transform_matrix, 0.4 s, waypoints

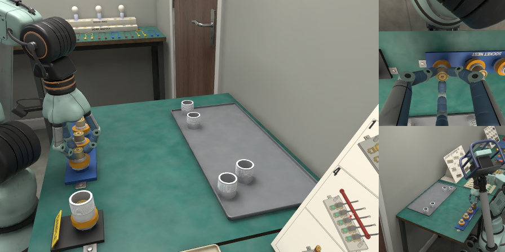R 147 -37 67, 3 5 -100, 50 86 6, 25, tips 0 -19 146, 17 11 146, -18 11 146. Base. Camera 237 -691 444, 23 86 -46, 97 -26 0
matrix: -0.866 0.499 0.034 0.147 0.500 0.864 0.054 -0.037 -0.002 0.063 -0.998 0.067; gripper: 0.025; thumb: 0.000 -0.019 0.146; index: 0.017 0.011 0.146; middle: -0.018 0.011 0.146
base: 0.000 0.000 0.000

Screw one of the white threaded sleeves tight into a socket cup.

matrix: -0.866 0.500 0.029 0.170 0.501 0.864 0.051 -0.021 0.001 0.059 -0.998 0.096; gripper: 0.054; thumb: 0.000 -0.035 0.146; index: 0.030 0.017 0.146; middle: -0.030 0.018 0.146
